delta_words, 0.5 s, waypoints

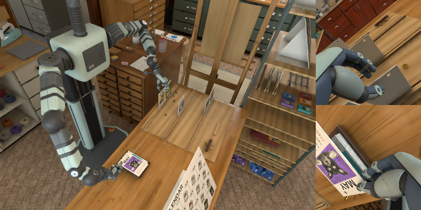R -153 971 528, 51 13 85, -1 99 -14, 0, tips 13 36 105, 19 46 105, 5 45 105, -8 28 54. L 65 902 1050, -3 96 -28, -87 11 47, 23, tips 13 -22 104, 20 -58 105, 5 -57 105, -8 -34 56. Base. Camera 1048, 3 71 71, 100 -4 0

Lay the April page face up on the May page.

R left 4 away 35 tipaway 1 tipright 1 open 1t502520491i499491496m499490495 L right 1 down 14 tipaway 0 close 16t500492500i500508500m500511500r500500500 B500500500
